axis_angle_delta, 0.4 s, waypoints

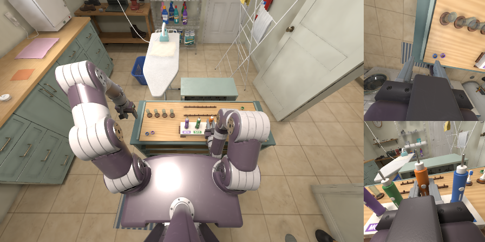R 420 -195 134, 100 1 -6, 1 -100 0, 25. L 426 328 189, 0 0 -100, 0 -100 0, 52. Base. Head 0 60. Camera 9 1 858, 50 0 -87, 0 -100 0

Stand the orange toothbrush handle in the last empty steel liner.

right position: 0.0 0.0 -0.9; gripper: 2.0
left position: 0.0 0.0 0.0
base: 0.0 0.0 0.0
